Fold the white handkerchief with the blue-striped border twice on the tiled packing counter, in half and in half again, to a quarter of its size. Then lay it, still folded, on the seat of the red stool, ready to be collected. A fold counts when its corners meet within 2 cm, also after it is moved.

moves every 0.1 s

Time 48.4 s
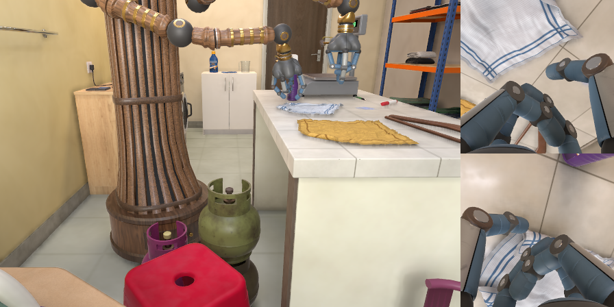C518 R566549615522594527586494449042t500471675i474500610m500532678r516500642e446482589 L612528584499600500518500598042t500530675i474500610m500468679r517500642e511427579

R491486494499515503500 L499500498500505500500
R491485493500516504500 L499500499500506500500
R491487494500516504500 L499500499500506499500
R492488494500516504500 L500500499500505499500
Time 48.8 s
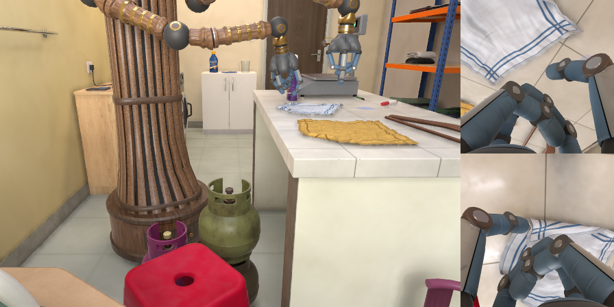C518 R563543612523595521571498429042t500471675i474500610m500532679r516500642e443484585 L612529583500600500526500596042t500530675i474500610m500468679r517500642e511428579

R493489494500517504500 L500500499500504500500
R493490495499517504500 L500500499500504500500
R493492496499516504500e502494499 L499500499500504500500
R494493495499516504500 L499499499499503500500
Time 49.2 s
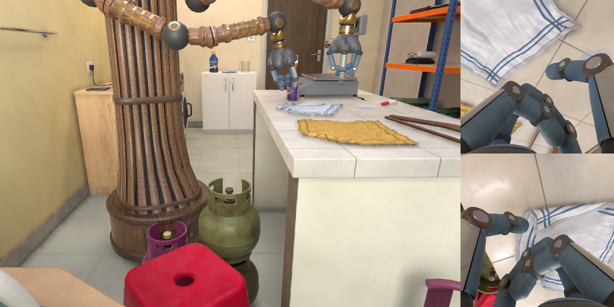C518 R561540609522597514550501413042t500471675i474500610m500532679r517500642e443485583 L613529582499600500532500595042t500530675i474500610m500468679r517500642e512428579

R494493494500517504500 L499499499499503500500
R493494496500517504500 L499499499500503500500
R494494496499516504500 L499500499500503500500
R494493496499516504500 L499499500500503499500
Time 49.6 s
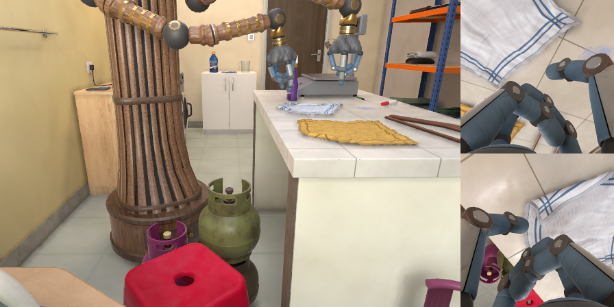C518 R559538607519598509529503404042t500471675i474500610m500532679r517500642e443484584 L613529582499600500536501593042t500530675i474500610m500468679r517500642e513428579

R494494495499516503500 L499499500500503499500
R494495496500516503500 L499499499500503500500
R494495496500517504500 L499499499500502500500
R495495497499517504500 L499499500500502500500
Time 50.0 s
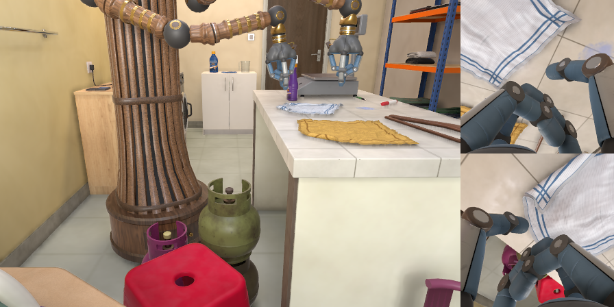C518 R557535604515599504500504400042t500471675i474500610m500532679r517500642e444483585 L613530581499600500540500592042t500530675i474500610m500468679r517500642e513429579

R495496497499516504500 L499499500500502500500
R495496497499516504500 L499499500500502500500
R495496497499517504500e507489505
R496497497500516504500 L498499500500501500500e505501503
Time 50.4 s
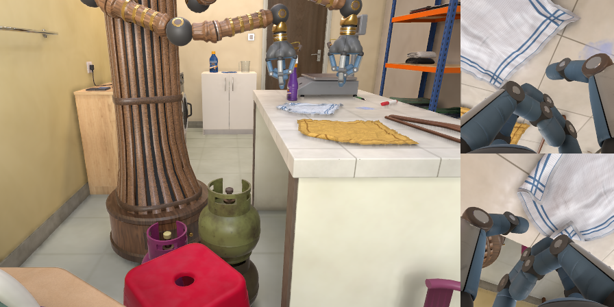C518 R555534603510600500477502403042t500471675i474500610m500532679r517500642e446481587 L613530581499600500542500591042t500530675i474500610m500468679r517500642e513429579

R496497497500515503500
R496498498499513503500
R496499499499510502500
R498498499500506501500
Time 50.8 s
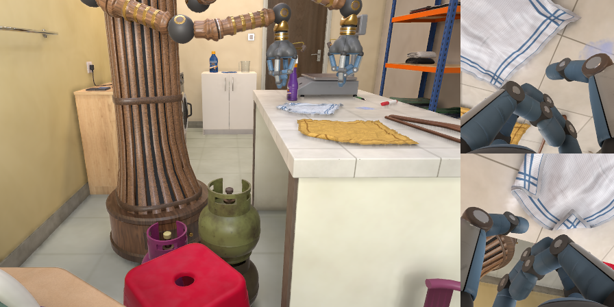C518 R554534601505600498457500410042t500471675i474500610m500532679r517500642e448478589 L613530581499600500543501590042t500530675i474500610m500468679r517500642e513428580

R498499500
hold
hold
R500507501498500501500 L492510500498501500500
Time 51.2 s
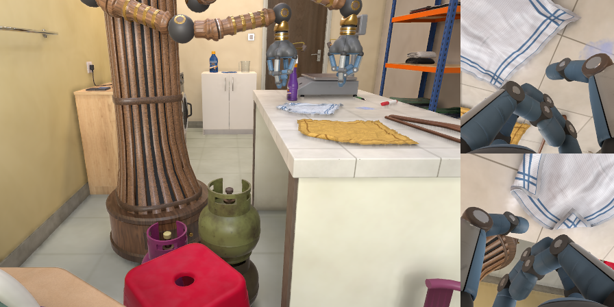C518 R554534601504600498456500410042t500471675i474500610m500532679r517500642e448478589 L613530581499600499543501590042t500530675i474500610m500468679r517500642e513428580

R502516502497500501500 L486523499497501501500
R502524503496500501500 L484531499497501501500
R501528502497501501500 L485534498e501518499
R500528502498501501500 L489533499498500501500e504517502
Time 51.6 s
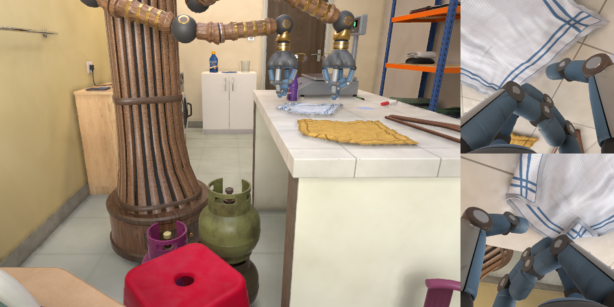C518 R556546602502600493455495411042t500471675i474500610m500532679r517500642e450478595 L607545580497600496544505590042t500530675i474500610m500468679r517500642e511433578

R499525501498500500500 L493528500e507519503
R499518502 L496520501e507515503
R498513501 L497514500
R498508500 L499508500
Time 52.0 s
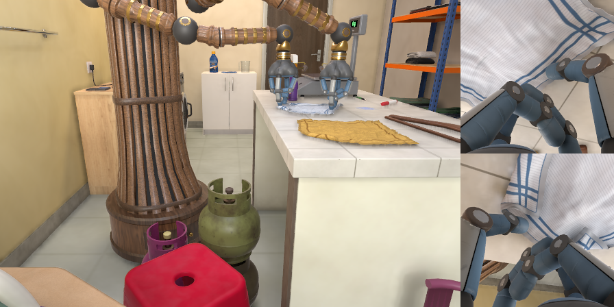C518 R556553602501600492456493411042t500471675i474500610m500532679r517500642e450479599 L606554580497600495544506590042t500530675i474500610m500468679r517500642e513438579

R497507500 L498507501
R497504501 L498504501
R498501501
hold
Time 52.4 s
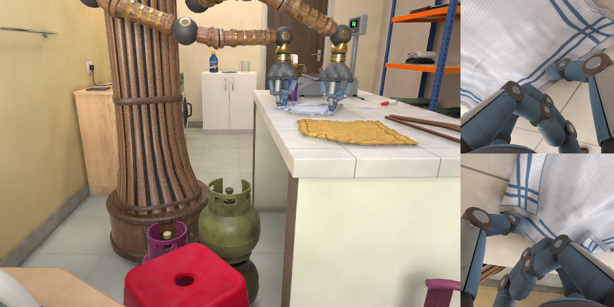C518 R556556602502600492456494411041t500471675i474500610m500532678r517500642e450480599 L606556580497600495544506590041t500530675i474500610m500469679r517500642e513440579

hold
R498500500 L499500501
R498501500 L499501501
Rt500499501
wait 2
Rt500505504m500494500
hold
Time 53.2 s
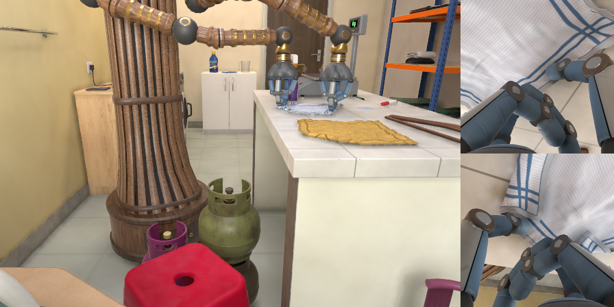C518 R556556602502600492456494410035t500475676i474500610m500530679r517500642e450479600 L606556580497600494544506590041t500529675i474500610m500469679r517500642e513440579

Rt500505504m500494500
Rt500505503m500494500
Rt500505503m500494500
Rt500505502m500494500
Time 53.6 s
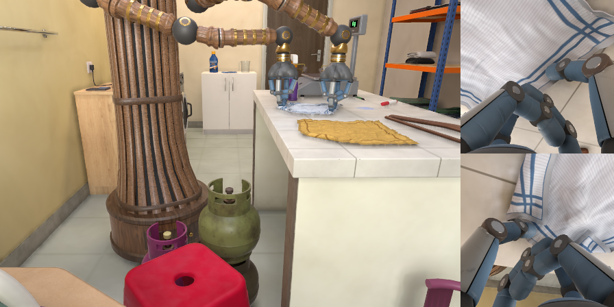C518 R556555602502600492456494410017t500486678i474500610m500523679r517500642e450479599 L606556580497600494544506590041t500529675i474500610m500469679r517500642e513440579

Rt500507501m500494500
Rt500512496m500494500
Rt500516491m500494499
Rt500509494m500494499
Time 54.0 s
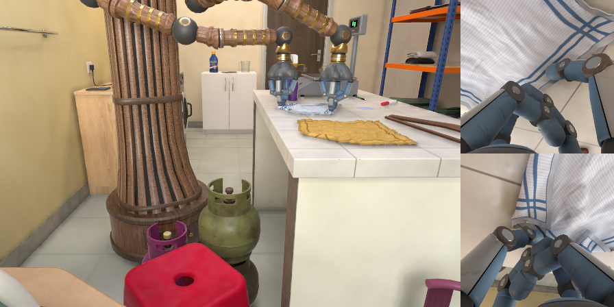C518 R556556602502600492456494411000t500498674i474500610m500516678r517500642e450479599 L606556580497600494544506590041t500529675i474500610m500469678r517500642e513440579

Rt500503497m500494499
Rm500494499
Rt500500499m500494499 Lt500492502m500506500
Rm500494499 Lt500495504
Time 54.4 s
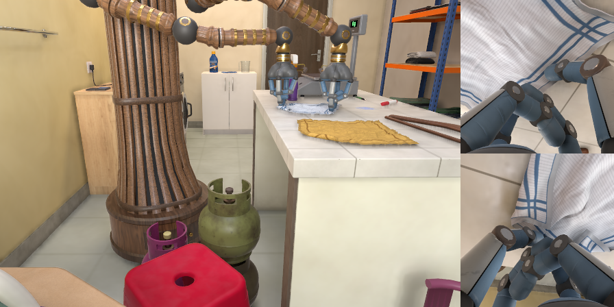C518 R556555602502600492456493411000t500499672i474500610m500513678r517500642e450479600 L606556580497600495544506590038t500527675i474500610m500470678r517500642e513440579

Rm500493498 Lt500495504
Rm499491496 Lt500495503m500506500
Rm499489494 Lt500493502m500506500
Rm499488493 Lt500490500m500506500
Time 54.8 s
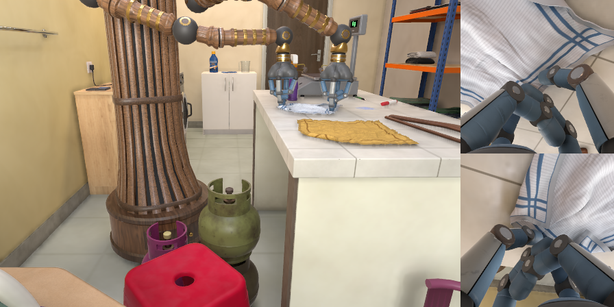C518 R556555602502600492456493411000t500497673i474500610m500511678r517500642e451479600 L606555580497600495544506590016t500514677i474500610m500478679r517500642e513440579

Rm500491494 Lt500488497m500506500
Rm500492495 Lt500488495m500506500
Lm500506500
Rm500492496 Lm500506499
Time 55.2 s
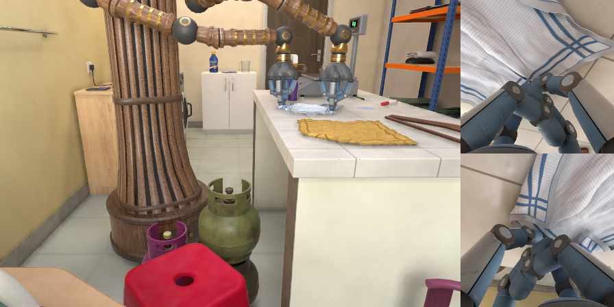C518 R556556602502600492456493411000t500497673i474500610m500511678r517500642e450479600 L606556579497600495544506590000t500502673i474500610m500485678r517500642e513440579

Lm500507499
Lm500508498
Lm500509497
Lm500509496
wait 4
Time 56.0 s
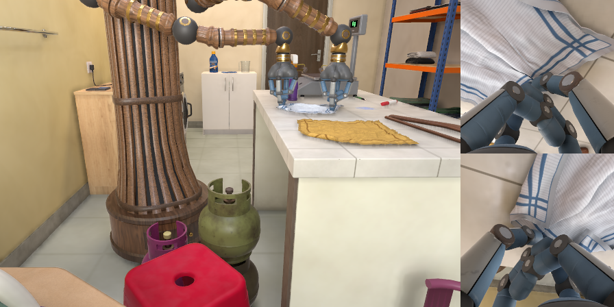C518 R556556602502600492456493411000t500497673i474500610m500511678r517500642e451479600 L606555579497600494544506590000t500503674i474500610m500489678r517500642e513440579

R497499501 L499499502
R497496501 L499496502
R498492500 L499492501
R498489500 L498489500
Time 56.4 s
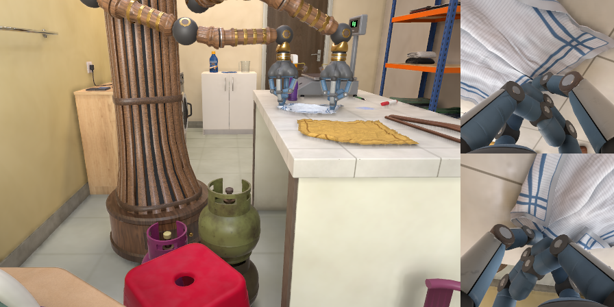C518 R556554602502600492456493411000t500497673i474500610m500511679r517500642e450480599 L606554580497600495544506590000t500503674i474500610m500489679r517500642e513439579

L498492500
R497497501
hold
L499499501
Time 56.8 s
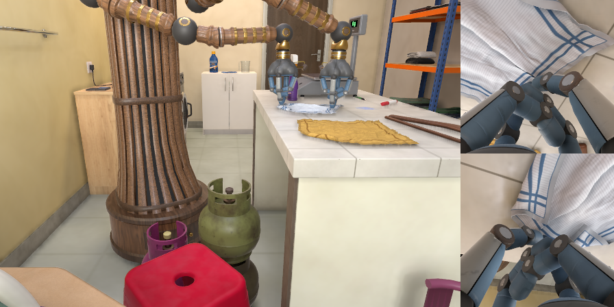C518 R556553602502600492456494411000t500497673i474500610m500511679r517500642e450479598 L606553580497600495544506590000t500503674i474500610m500489679r517500642e512439579

hold
R497500501 L498500500
R497504500 L498504500
R498508500 L499508500
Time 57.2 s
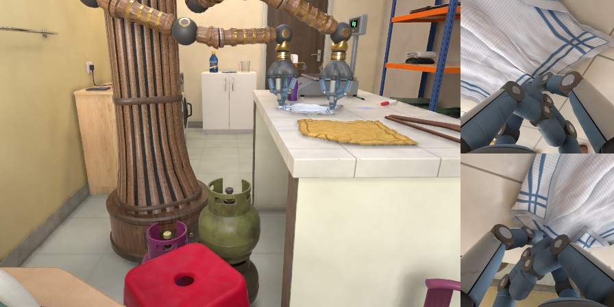C518 R556554602502600492456494411000t500497673i474500610m500511679r517500642e450480598 L606554580497600495544506590000t500503674i474500610m500489679r517500642e512439579

R498508501 L499508501
R498505501 L499505501
hold
hold
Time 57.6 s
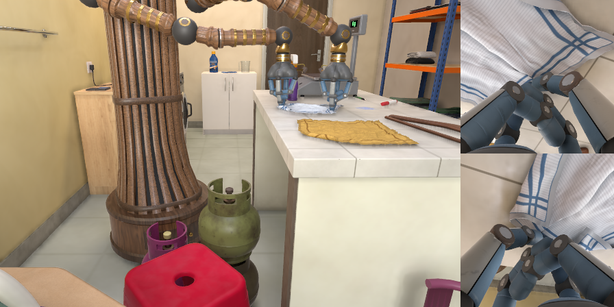C518 R556555602502600492456493411000t500497673i474500610m500511678r517500642e450480599 L606555579497600495544506590000t500503674i474500610m500489679r517500642e513441579

Rt500497501m500501499 L499503501
Rt500490503m500506501
Rt500490503
Rt500490502m500506500
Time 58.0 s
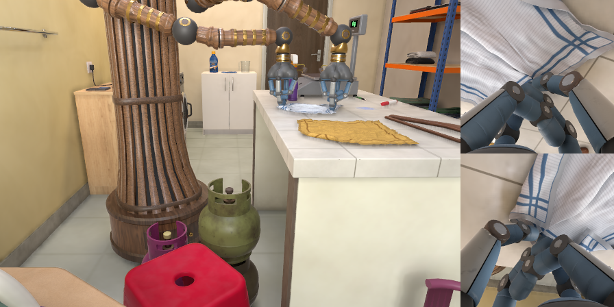C518 R556556602502600492456493411005t500488675i474500610m501512677r517500642e450480600 L606556579497600494544506590000t500503674i474500610m500489678r517500642e513441579

Rt500490502
Rt500490502m499506500
Rt500490501m499506500
Rt500490501m500506500
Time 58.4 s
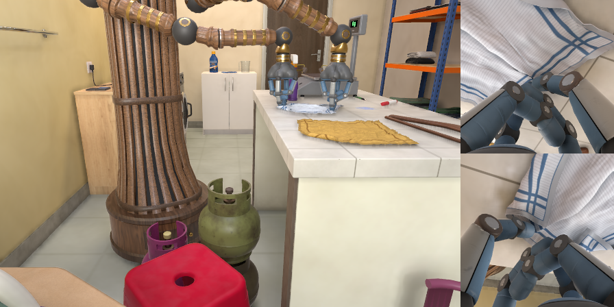C518 R556556602502600492456494411017t500481675i474500610m500518677r517500642e450480600 L606556579497600494544506590000t500503674i474500610m500489678r517500642e513441579

Rt500490501m500506500
Rt500490501m500508501
Rt500492500m500509502
Rm500509502
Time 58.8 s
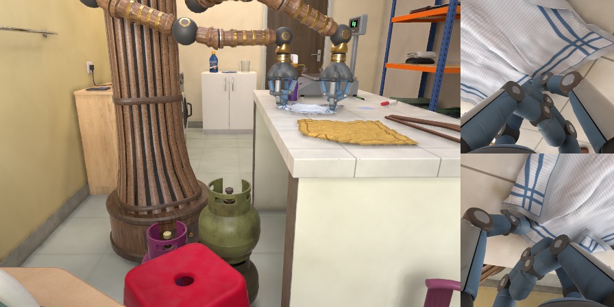C518 R556556602502600492456494411035t500472674i474500610m500527677r517500642e450480600 L606556579497600494544506590000t500503674i474500610m500489678r517500642e513441579

Lt500510503m500494501
hold
Rt500497502 Lt500510503m500494501
Lt500510503m500494501
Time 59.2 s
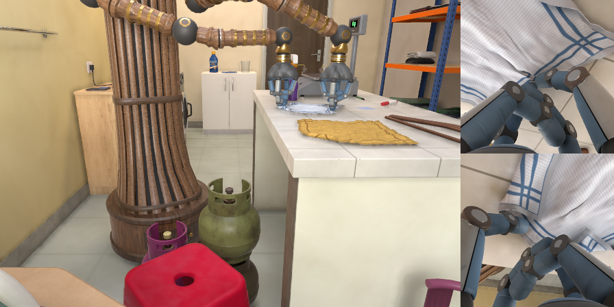C518 R556556602502600492456494411039t500470674i474500610m500529677r517500642e450480600 L606556580497600495544506590004t500511675i474500610m500488677r517500642e513441579

Lt500510502
Lt500510502m500494501
Lt500510502m500494500
Lt500510501m500494500
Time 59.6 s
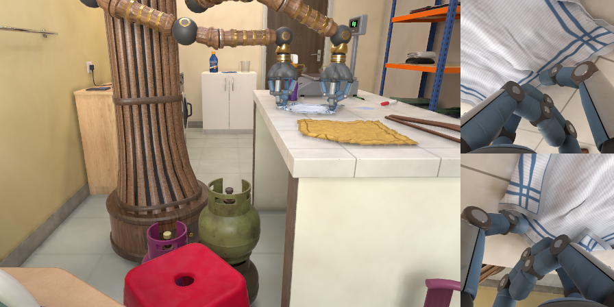C518 R556556602502600492456494411041t500470674i474500610m500530678r517500642e450480599 L606556579497600495544506590014t500517674i474500610m500484677r517500642e513441579

Lt500510501m500494500
Lt500510501m500493501
Lt500510501m500492502
Lm500491502
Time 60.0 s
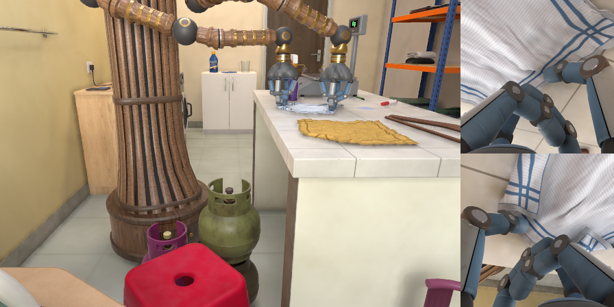C518 R556556602502600492456494411041t500470674i474500610m500530678r517500642e450480599 L606556579497600495544506590029t500526673i474500610m500477676r517500642e513441579

Lt500507502m500490503
hold
hold
hold
hold
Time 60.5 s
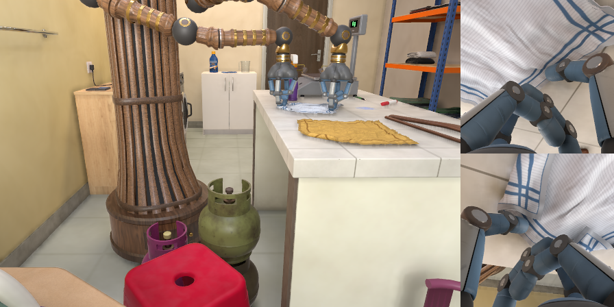C518 R556556602502600492456494411041t500470674i474500610m500530678r517500642e450480599 L606556580497600495544506590036t500528673i474500610m500473677r517500642e513441579

R498490501 L498490501
R497479501 L499478501
R496468501501504499500e502495499 L501467503501503499500t500502501e500483500
R494464501502507499500e500493490 L501463505502507499500e501482501
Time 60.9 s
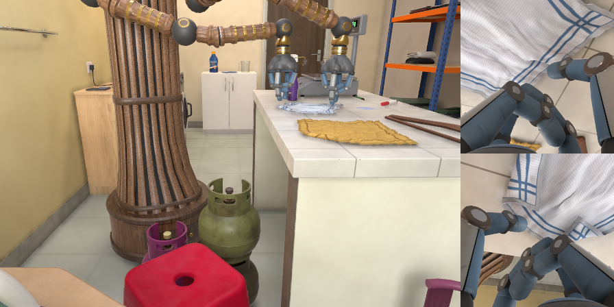C518 R556548602502600493454495412045t500468675i474500610m500532678r517500642e449480597 L606548580497600495546505589044t500532675i474500610m500468679r517500642e511436578

R494473501502507499500 L502471505502508499500
R496488499
hold
hold
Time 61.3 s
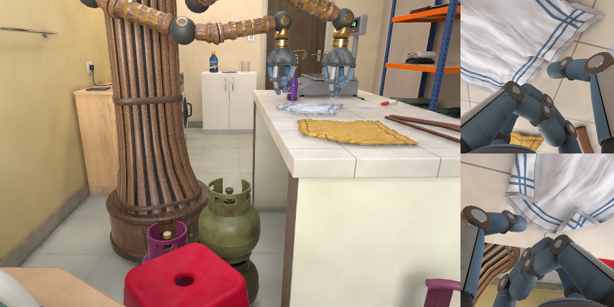C518 R555541602503600494448497415045t500468675i474500610m500532678r517500642e449479594 L607541581498600497552503585044t500532675i474500610m500468679r517500642e511432578

R498499501
L498498501
hold
R498498501500501500500 L499497501500501500500
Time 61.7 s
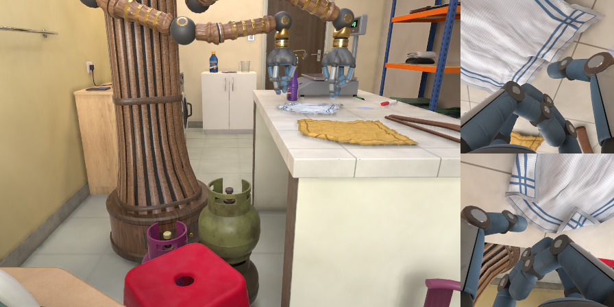C518 R555541602503600494448496415045t500468675i474500610m500532678r517500642e449479594 L607541581498600497552503585044t500532675i474500610m500468679r517500642e511432578

R497493501501504499500 L501493503501504499500
R495489501502507499500 L502489504502507498500
R494489500502508499500 L501488504502508498500
R495491501502507499500 L501489504501507499500
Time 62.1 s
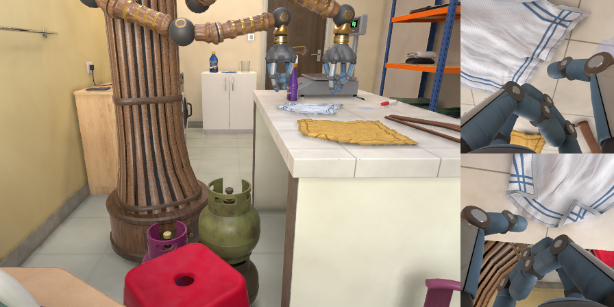C518 R553537603504600497440499420045t500468675i474500610m500532678r517500642e448481592 L608537583500600500560500580044t500532675i474500610m500468679r517500642e510431578

R497495501
hold
L499499501
hold
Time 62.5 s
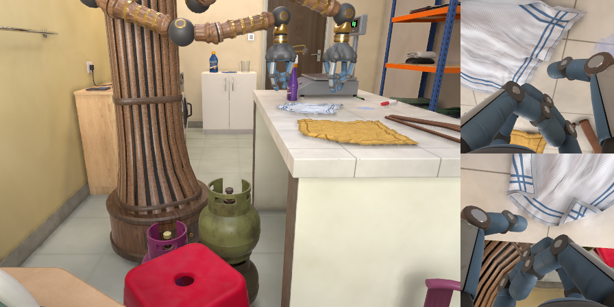C518 R553537603504600497438500421045t500468675i474500610m500532678r517500642e448481591 L609537583500600500562500579044t500532675i474500610m500468679r517500642e510431578

Lt500501501i501500504m500499501r506500493
Lt500513505i509500527m500486504r488500516
Lt500535509i566500571m500461507r435500543
Lt500556507i640500564m500446504r380500535
Lt500555500i659500525m500444497r368500503
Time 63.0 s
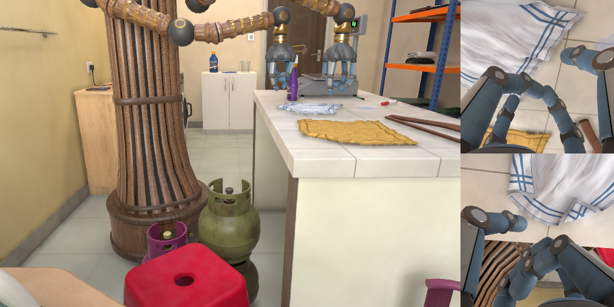C518 R553537603504600497438500421045t500468675i474500610m500532678r517500642e448481591 L609537583500600500562500579113t500567685i528500679m500434686r459500684e510431578

Lt500538495i615500481m500456492r395500474
Lt500521495
Li517500487r479500484
Li508500494m500496499r495500496
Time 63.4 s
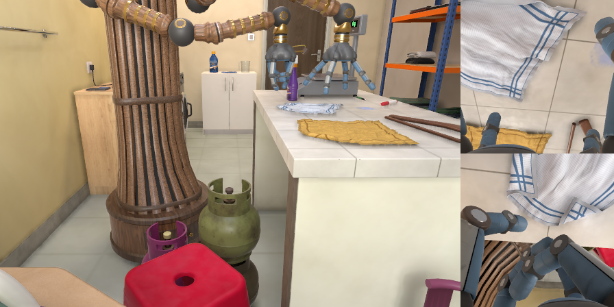C518 R553537603504600497438500421045t500468675i474500610m500532678r517500642e448481591 L609537583500600500562500579195t500607680i642500661m500392679r358500661e510431578

Rt500499501i501500504m500501501r506500493 Lt500503499r495500496
Rt500487505i509500527m500513504r487500517
Rt500465508i566500571m500539507r434500543
Rt500441506i640500564m500559503r380500535 Lr499500499
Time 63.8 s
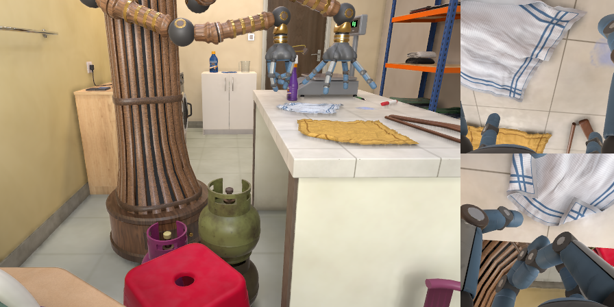C518 R553537603504600497438500421074t500453681i483500637m500546683r497500665e448481591 L609537583500600500562500579195t500610679i645500659m500390679r354500658e510431578

Rt500443500i659500524m500560497r369500503
Rt500461495i615500482m500543493r396500474
Rt500480495
Ri518500486
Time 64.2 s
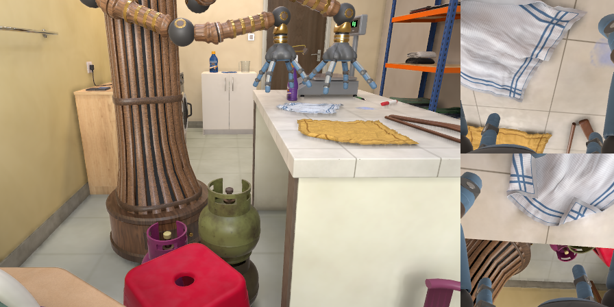C518 R553537603504600497438500421193t500394680i639500664m500607680r361500664e448481591 L609537583500600500562500579195t500610679i645500659m500390679r354500658e510431578

Ri507500494r493500494
Rt500508500m500498500 Lt500496500m500504500
Rt500515500m500491500 Lt500490500m500509500
Rt500512500m500488500 Lt500488500m500512500
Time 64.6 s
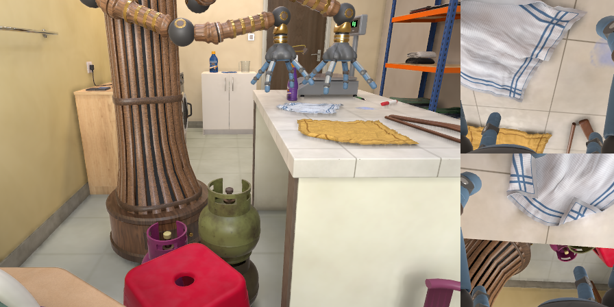C518 R553537603504600497438500421186t500399680i646500658m500605679r354500658e448481591 L609537583500600500562500579191t500605679i645500659m500395679r354500658e510431578

Rt500507499m500489499 Lt500490500m500511500
Rt500504499m500490499 Lt500493500m500511500
Rt500504500m500489500 Lt500494500m500511500
Rt500505500m500488500 Lt500495500m500511500
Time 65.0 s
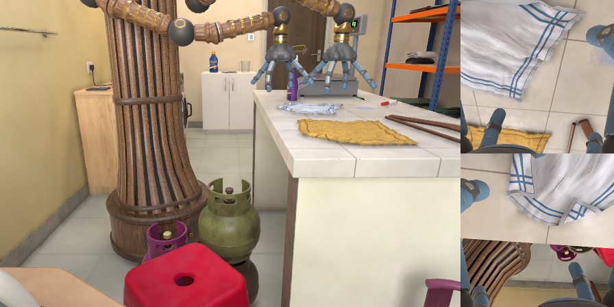C518 R553537603504600497438500421163t500408679i646500658m500591679r354500658e448481591 L609537583500600500562500579164t500593679i645500659m500410679r354500658e510431578

Rt500507500m500487500 Lt500494500m500511500
Rt500508500m500488500 Lt500493500m500511500
Rt500508500m500488500 Lt500492500m500511500
Rt500507500m500488500 Lt500492500m500512500
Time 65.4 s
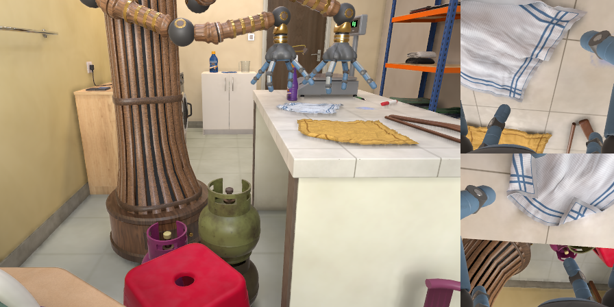C518 R553537603504600497438500421142t500416679i646500658m500577679r354500658e448481591 L609537583500600500562500579145t500586679i645500659m500421679r354500658e510431578

Rt500507500m500488500 Lt500492500m500512500
Rt500508500m500488500 Lt500492500m500512500
Rt500509500m500488500 Lt500492500m500512500
Rt500509500m500488500 Lt500492500m500512500
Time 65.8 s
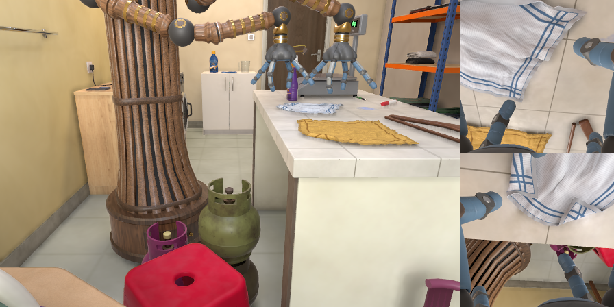C518 R553537603504600497438500421118t500425679i646500658m500563679r354500658e448481591 L609537583500600500562500579121t500576679i645500659m500436679r354500658e510431578

Rt500511500m500488500 Lt500490500m500512500
Rt500512500m500488500 Lt500488500m500513500
Rt500512500m500488500 Lt500488500m500513500
Rt500512500m500488500 Lt500488500m500513500
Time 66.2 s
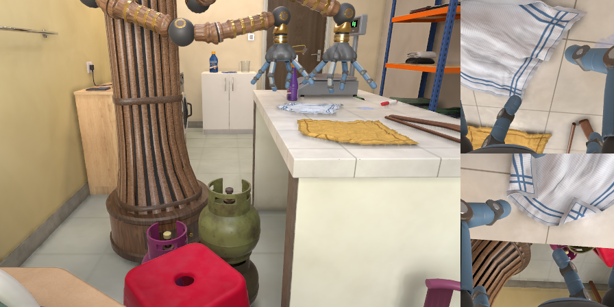C518 R553537603504600497438500421086t500441679i646500658m500547679r354500658e448481591 L609537583500600500562500579089t500561679i645500659m500452679r354500658e510431578

Rt500512500m500488500 Lt500488500m500513500
Rt500512500m500488500 Lt500488500m500513500
Rt500512500m500495500 Lt500488500m500506500
Rt500512500m500494500 Lt500488500m500505500
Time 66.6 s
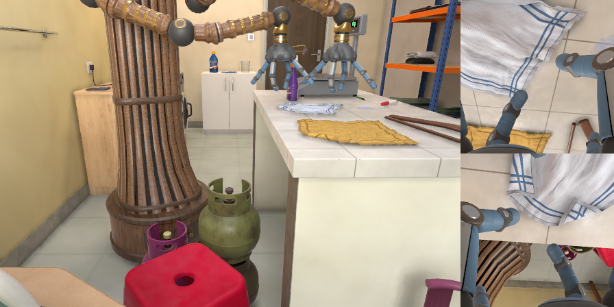C518 R553537603504600497438500421058t500456679i646500658m500534679r354500658e448481591 L609537583500600500562500579060t500546679i645500659m500466679r354500658e510431578

Rt500512500 Lt500487500
Rt500503499i499500501m500493498 Lt500497500m500503499
Rt500509495i494500505m500483492r503500503 Lt500494497i499500500m500512495r503500502
Rt500501500i500500499m500499500r500500499 Lt500497500i501500499m500501500r500500499
